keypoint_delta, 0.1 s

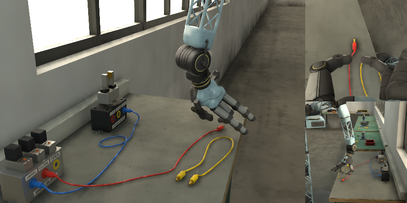R 226 459 1080, 37 87 33, 75 -7 -65, 20, tips 0 -23 158, 30 125 157, 0 20 160, -30 124 157. Camera 514, 0 34 94, 100 0 0

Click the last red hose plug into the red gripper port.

R506518510504500496496501501t500500500i500500500m500501500r500500500
